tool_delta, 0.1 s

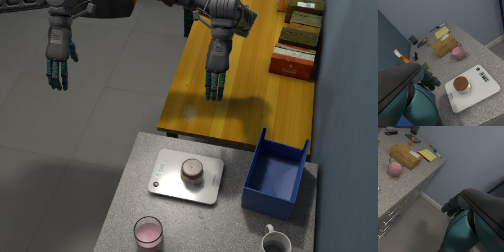R -356 902 916, 0 100 0, -15 0 -99, 96, tips 15 -12 123, 21 106 124, 4 106 125, -13 107 122. L 67 930 900, 0 100 0, 15 0 99, 96, tips 15 12 123, 21 -106 124, 4 -106 125, -13 -107 122. Base. Camera 1200, 0 78 62, 100 0 0

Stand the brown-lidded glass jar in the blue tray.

R499500500 L501500501500500500500 B554496510
